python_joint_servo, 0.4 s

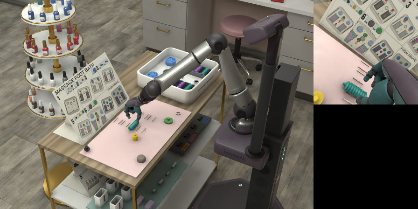R joints -3 29 36 101 -64 38 77, 548 235 68, 0 0 -100, 100 0 0, 20, tips 15 22 124, 15 71 126, 7 43 74, -10 40 66, -21 39 59. Torso joints 548. Base. Camera -449 1700 1474, 41 -69 -60, -86 -51 0
arm.servo_j([-0.047, 0.508, 0.620, 1.756, -1.121, 0.657, 1.347])
arm.gripper.move(0.020)
arm.move_thumb(0.015, 0.022, 0.124)
arm.move_index(0.015, 0.071, 0.126)
arm.move_middle(0.007, 0.043, 0.074)
arm.move_ring(-0.010, 0.040, 0.066)
arm.move_little(-0.021, 0.039, 0.059)
torso.move(0.548)
base.move(0.000, 0.000, 0.000)

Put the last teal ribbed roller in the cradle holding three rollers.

arm.servo_j([-0.067, 0.527, 0.593, 1.772, -1.163, 0.634, 1.395])
arm.move_thumb(0.016, 0.023, 0.125)
arm.move_index(0.015, 0.071, 0.125)
